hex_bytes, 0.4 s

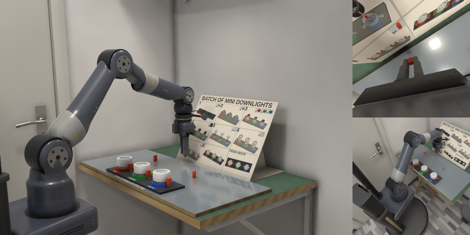R 22 392 1593, 0 100 0, 36 0 -93, 14. Base. Camera 453, 0 16 99, 100 3 0

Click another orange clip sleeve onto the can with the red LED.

36976C6797F97F2E34FF4800800800
